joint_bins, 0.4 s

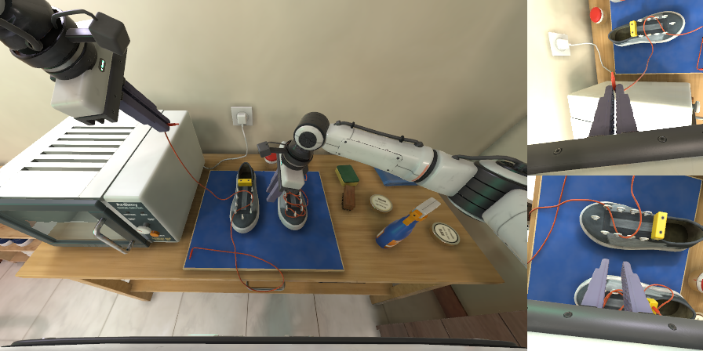R joints 70 26 -78 94 75 -77 -26, 482 -23 140, 8 29 -96, 100 1 8, 22. L joints 113 59 -88 118 -90 83 -28, 488 218 387, 48 -12 -87, -88 -6 -47, 4. Torso joints 362. Base. Head 0 49. Camera 148 0 609, 66 0 -75, 0 -100 0

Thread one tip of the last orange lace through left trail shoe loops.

128 128 128 128 128 128 128 43 91 109 104 117 76 86 144 1 128 128 128 128 128 128
